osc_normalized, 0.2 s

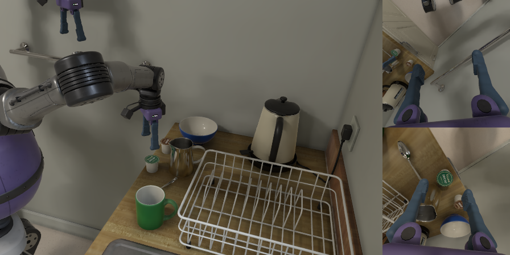R 394 -409 127, 0 0 -100, 37 93 0, 72. L 376 -22 379, 0 0 -100, 0 100 0, 100. Camera -187 -1092 698, 65 57 -51, 68 -73 6

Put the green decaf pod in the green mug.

[0.040, -0.035, -0.157, 0.004, 0.012, -0.045, -0.44, 0.000, 0.000, 0.000, 0.000, 0.000, 0.000, -1.00]
